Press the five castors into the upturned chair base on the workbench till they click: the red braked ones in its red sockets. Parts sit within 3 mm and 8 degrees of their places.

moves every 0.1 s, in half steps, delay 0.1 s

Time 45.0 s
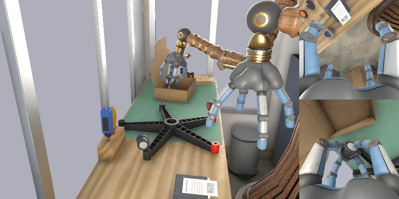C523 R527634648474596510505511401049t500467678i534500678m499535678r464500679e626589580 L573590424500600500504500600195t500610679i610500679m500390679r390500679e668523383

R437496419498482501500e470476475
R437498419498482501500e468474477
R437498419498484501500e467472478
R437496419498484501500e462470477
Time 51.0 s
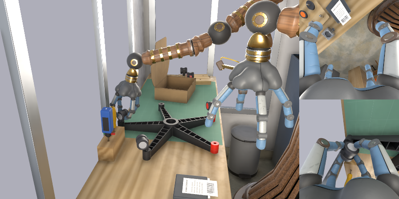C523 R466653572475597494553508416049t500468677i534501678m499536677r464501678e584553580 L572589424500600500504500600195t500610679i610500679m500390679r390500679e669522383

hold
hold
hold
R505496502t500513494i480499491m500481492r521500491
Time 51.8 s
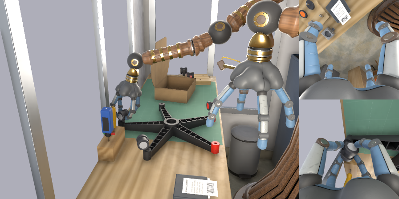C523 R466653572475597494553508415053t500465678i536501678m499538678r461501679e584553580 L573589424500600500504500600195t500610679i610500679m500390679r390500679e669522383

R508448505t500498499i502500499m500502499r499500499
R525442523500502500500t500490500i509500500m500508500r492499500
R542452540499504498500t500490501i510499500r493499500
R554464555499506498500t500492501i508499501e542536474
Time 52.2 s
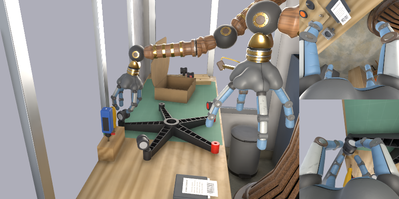C523 R471642576475597494551508415067t500457678i542501678m499544678r456500679e592559572 L573590424500600500504500600195t500610679i610500679m500390679r390500679e669523383

R564482572497514499500e546542481
R577498585497520497500e552550492
R583504589497522497500t500499500e551550501
R581502590497522497500e547544506
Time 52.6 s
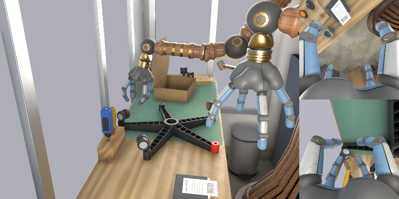C523 R486639593475597495540506409072t500454678i546500679m499546678r454500679e605570569 L573589424500600500504500600195t500610679i610500679m500390679r390500679e668522383

R581502590496522495500e542540510
R582502587496522495500e538538512
R582502587497522497500e539534514
R581502588495522498500e536530517
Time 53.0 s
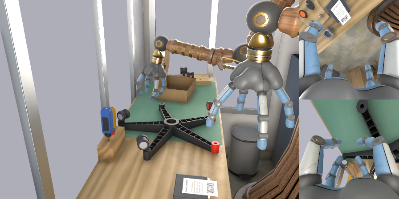C523 R503639611475597496525503403073t500454679i546500679m499546678r454500679e615580571 L573589424500600500504500600195t500610679i610500679m500390679r390500679e668523383

R581504590494522496500e532528518
R581504590496522495500e528526520
R581502588497522497500e528524520
R581500588497522497500e525520521
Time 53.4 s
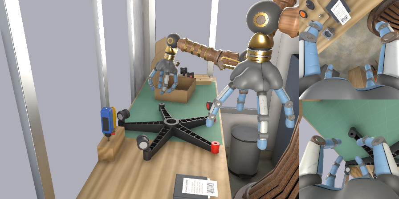C523 R520639630476597497509499400073t500454679i546500679m499546678r454500679e623586575 L573589424500600500504500600195t500610679i610500679m500390679r390500679e668523383

R577502591497522497500e517516524
R572502593497522497500e508512527
R571502596495522498500e500510530
R565500598495522498500e492506531
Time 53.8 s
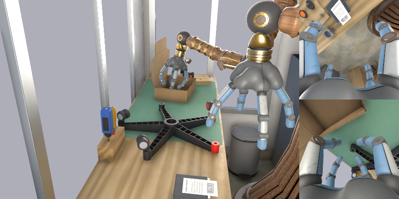C523 R536640650476597498492496400073t500454679i546500679m499546678r454500679e626589581 L573590424500600500504500600195t500610679i610500679m500390679r390500679e668523383

R562500601497522497500e482502534
R556498603497522497500e476498539
R551500605497522497500e469494543
R545500607497520497500e462492548
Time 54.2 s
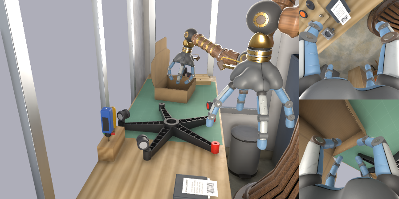C523 R548640672478598498475493403073t500454679i546500679m499546678r454500679e622589589 L573589424500600500504500600195t500610679i610500679m500390679r390500679e668523383

R541500608497520499500e458488554
R537498610497522499500e455482559
R532498612497522499500e451476564
R526500614497522499500e449474571
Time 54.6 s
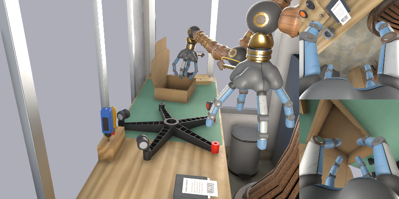C523 R555639696479598498461490409073t500454679i546500679m499546678r454500679e611585603 L573589424500600500504500600195t500610679i610500679m500390679r390500679e669523383

R522500613497522499500e451470577
R518498615497522499500e453464583
R514498616498522501500e457460588
R512500615499522498500e463456592
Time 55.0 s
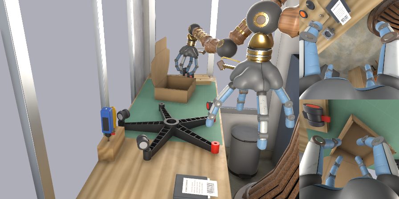C523 R559640721480598498446487417073t500454679i546500679m499546678r454500679e601578622 L573590424500600500504500600195t500610679i610500679m500390679r390500679e669523383

R510500616499524498500e471454596
R510498616500522500500e478452599
R510498616500522500500e487450605
R509498614497522499500e496446608
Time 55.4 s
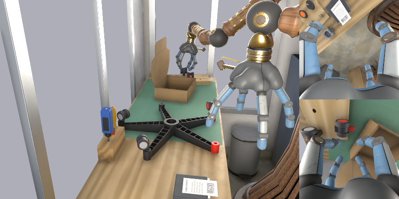C523 R562640746481598499433486427073t500454679i546500679m499546678r454500679e596567645 L573589424500600500504500600195t500610679i610500679m500390679r390500679e669523383

R507498614497522499500e506442612
R507498608500522500500e516442609
R506498593500518500500
R507502572500514500500
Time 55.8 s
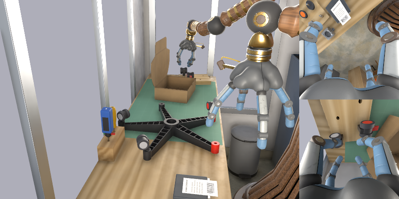C523 R564640769482598498422485439073t500454679i546500679m499546678r454500679e600554670 L573589425500600500504500600195t500610679i610500679m500390679r390500679e669523383

R503506550502510499500
R498508530503508501500
R498506513
R499504503
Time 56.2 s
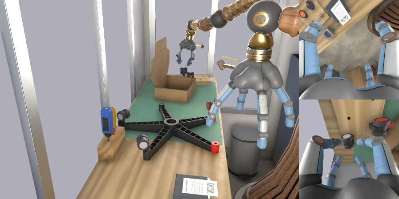C523 R564642778482598499419485443073t500454679i546500679m499546678r454500679e605549680 L573589425500600500504500600195t500610679i610500679m500390679r390500679e669523383

hold
hold
R502498499500500500500
R502498499
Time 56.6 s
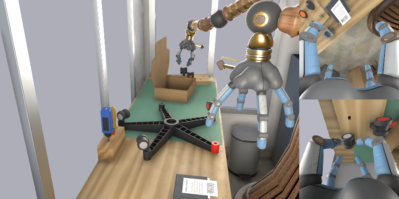C523 R564642778482598500419485443073t500454679i546500679m499546678r454500679e605549680 L573589425500600500504500600195t500610679i610500679m500390679r390500679e669523383

hold
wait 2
R501498496
R501500496
hold
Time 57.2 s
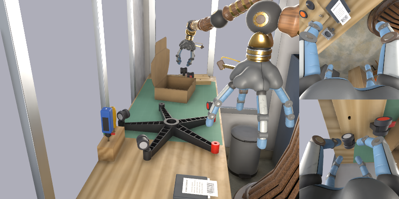C523 R564642777482598500419485443073t500454679i546500679m499546678r454500679e605550680 L573589425500600500504500600195t500610679i610500679m500390679r390500679e669523383

R502498499
hold
hold
R503508501
R501526504500498500500
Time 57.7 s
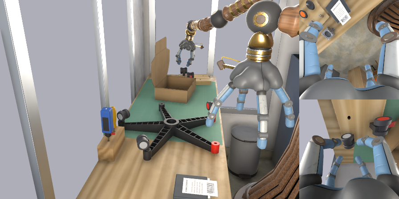C523 R564643777483598500419486443073t500454679i546500679m499546678r454500679e605549680 L573589425500600500504500600195t500610679i610500679m500390679r390500679e669523383

R501536504
R503538501500498500500
R502536499
R502534499
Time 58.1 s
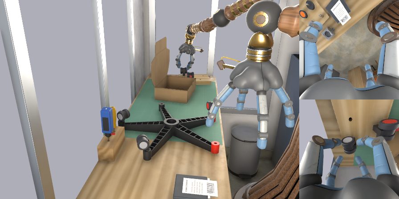C523 R564652778483599499420486442073t500454679i546500679m499546678r454500679e611549686 L573589425500600500504500600195t500610679i610500679m500390679r390500679e669523383

R501526497
R503518497
R504510499
hold
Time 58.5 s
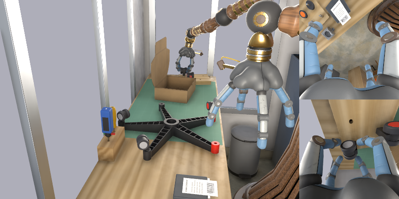C523 R564657778483599499420486442073t500454679i546500679m499546678r454500679e615548690 L573589425500600500504500600195t500610679i610500679m500390679r390500679e669523383

hold
R501496497
Ri499500500r501500500
R501498497t500504500i495500500m501496500r505500500
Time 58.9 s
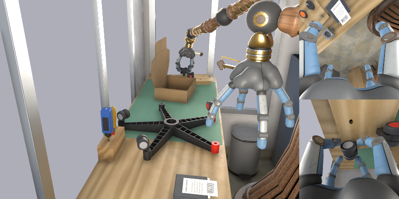C523 R564657778483599499420486442073t500454679i546500679m499546678r454500679e615548690 L573589425500600500504500600195t500610679i610500679m500390679r390500679e669523383

R502500499
Rt500504500i495500500r505500500
R504498499t500504500i495500500m500496500r505500500
Rt500504500i495500500r505500500
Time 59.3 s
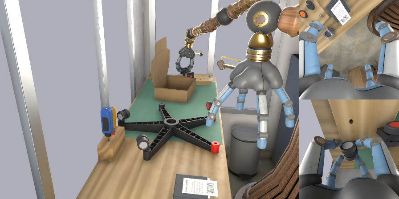C523 R564657778483599499420486442064t500459678i540500679m500542678r460500679e616547691 L573589425500600500504500600195t500610679i610500679m500390679r390500679e669523383

Rt500504500i495500500m500496500r505500500
Rt500504500i495500500m500496500r505500500
Rt500504500i500500499m500500501r505500500
Rt500504501i501500500m500501501r501500500
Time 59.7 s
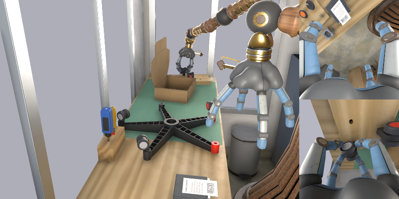C523 R564657778483599499420486442057t500464679i537500679m500540679r464500679e615547691 L573589425500600500504500600195t500610679i610500679m500390679r390500679e669523383

Rt500501500m500502500r500500499
R503490497t500505498i487500496m500489496r511500496
R503478497t500514492i474500488m500475489r524500488
R501456497t500523488i462500480m500463482r536500481
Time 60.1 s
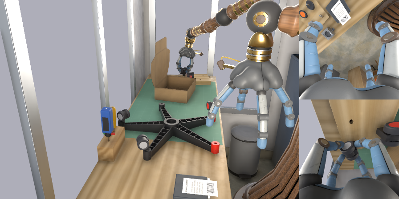C523 R564655778483599499420486442050t500467678i535499678m500537678r467500678e613549688 L573589425500600500504500600195t500610679i610500679m500390679r390500679e669523383

R501432497i464502480m500466482r535500480e453502459
R499416485m499467483e442502446
R497412467i466505481m499466482r527503484e442506434
R494426443e446518420
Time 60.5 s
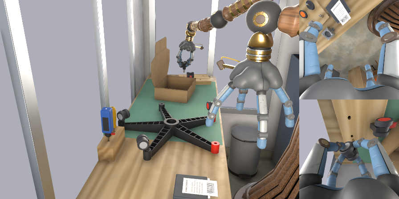C523 R563639775482598500420486442047t500470676i533497678m500536677r473498676e601551676 L573589425500600500504500600195t500610679i610500679m500390679r390500679e669523383

R491452416e452532402
R486478397m500466482e461542391
R484492391499500498500e471544389
R485500388e482542392
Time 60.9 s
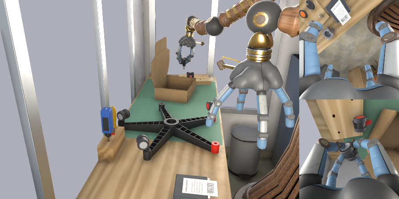C523 R560632755482598501419486442047t500470676i533497678m500536677r472498676e593560652 L573589424500600500504500600195t500610679i610500679m500390679r390500679e669523383

R486502390e492538395
R486502390i466506481r527504484e498536399
R486502390e505534401
R486502390499498498500e509530401
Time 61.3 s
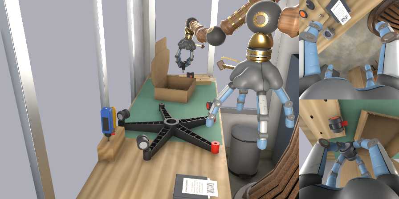C523 R557632731483598501419487442046t500470676i533497678m500536677r472498676e592569629 L573589424500600500504500600195t500610679i610500679m500390679r390500679e669523383

R486502390e514526404
R486504390e517524407
R484504391497500499500t500518491i466507481m501465481r527505485e523522409
R484504391e526518412
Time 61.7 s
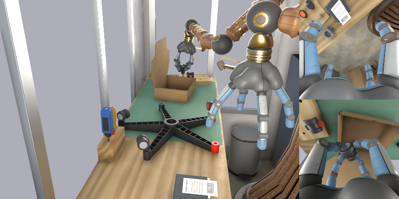C523 R554632707483599502420487442046t500470676i533498678m500536677r472498676e597575607 L573590424500600500504500600195t500610679i610500679m500390679r390500679e669523383

R484502391e528514413
R484504391e530510417
R480504392499500498500e530506419
R477502394e529502421
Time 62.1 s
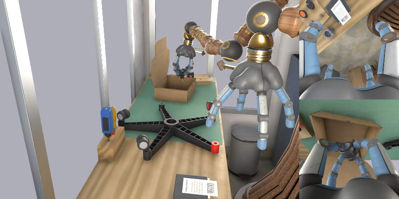C523 R550633683483599503419488442046t500470676i533498678m500536678r472499676e604578588 L573590424500600500504500600195t500610679i610500679m500390679r390500679e668523383

R474502392e529498426
R470502394e526494431
R467502397t500516491i466508480m501466481e524488436
R460502402e518484443
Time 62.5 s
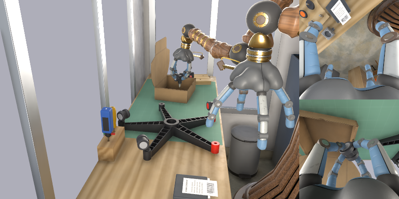C523 R543633660484599503419488442046t500470676i533498678m500536678r472499676e611577572 L573590424500600500504500600195t500610679i610500679m500390679r390500679e668523383

R449500406499500498500e508480450
R437500414e495476462
R422498426e479470476
R420502442e470470487
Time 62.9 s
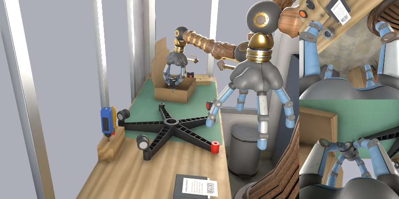C523 R530633641485599503419489442047t500471676i533498678m500537678r472499676e611572563 L573590424500600500504500600195t500610679i610500679m500390679r390500679e668523383

R426506454e470472494
R446516468
R470532481t500515492i465508479m501465481r526505485
R489538493
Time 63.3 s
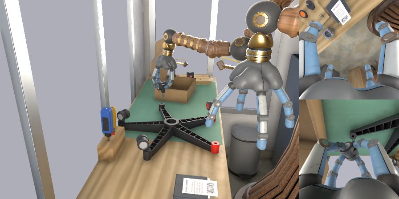C523 R517638633485599503419490442047t500471676i533498678m500537678r472499676e607569563 L572590424500600500504500600195t500610679i610500679m500390679r390500679e668523383

R500532500
R503522503
R503512503
R503504501
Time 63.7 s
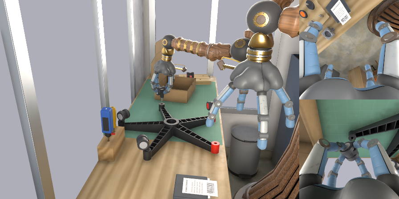C523 R516643632485599503419489442047t500471676i533498678m500537678r472499676e608570564 L573589424500600500504500600195t500610679i610500679m500390679r390500679e669523383

hold
Rt501514493i465509479r526506486
hold
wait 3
R502500506
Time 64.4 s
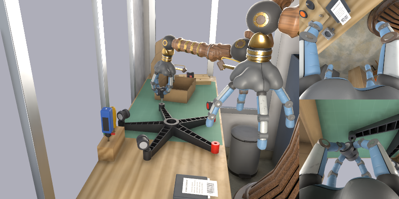C523 R516643632484599503419489442047t500471676i532498678m500537678r472499676e608571564 L573590424500600500504500600195t500610679i610500679m500390679r390500679e668523383

hold
R504498505
hold
R503498501t501513494i464510479m502464480r525507486
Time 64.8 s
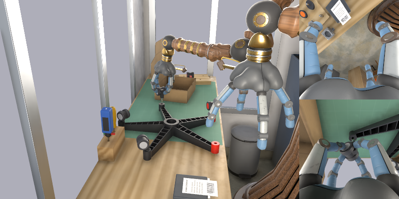C523 R517644633484599503419489442047t500471676i532498678m500537678r472499676e608571565 L573590424500600500504500600195t500610679i610500679m500390679r390500679e668523383

hold
R503506501503500501500i465510479
R503512503505500502500i466510480e509504495
R503512503505500502500
R502508499i465510479
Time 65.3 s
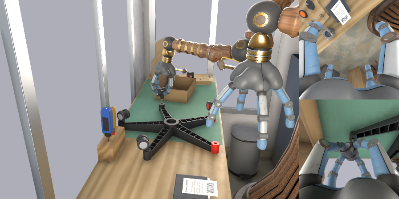C523 R517645633484599505419489442047t500471677i532498678m500537678r472499676e609572564 L573590424500600500504500600195t500610679i610500679m500390679r390500679e668523383

R502510499t501513494
R501512502i465511479
R501514504t501512494
R503516501t501512494i466511480
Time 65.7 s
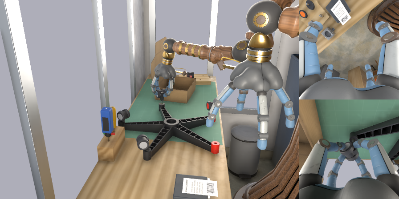C523 R516648633483598506419490442047t500471677i532499678m500537678r472499677e610573565 L573590424500600500504500600195t500610679i610500679m500390679r390500679e668523383

R503516501t501512494
R503514501t501512494i465511479r525508486
Rt501512494
Rt501512494
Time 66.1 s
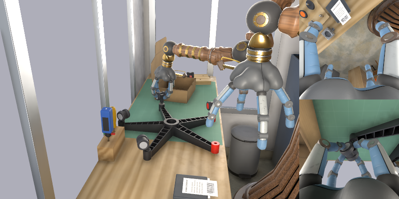C523 R516652633483598506419490442047t500471677i532499678m500537678r472499677e611573566 L573590424500600500504500600195t500610679i610500679m500390679r390500679e668523383

Rt501512494i466511479
hold
R503500501
R503512501t501511494i465511479m503464479
R501524502t501511494r524508487
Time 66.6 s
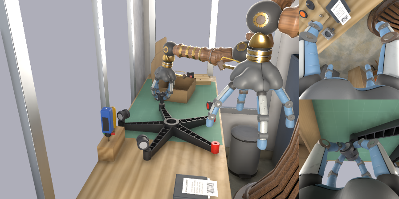C523 R516652633483598506419490442047t500471676i532499677m500537677r472499676e611574566 L573590424500600500504500600195t500610679i610500679m500390679r390500679e668523383

R503530501t501511495i466511481e496502508
R502536499t500518490i468501482m500466482r530501482e498502505
R502536499i468501483m501466483
R503534501
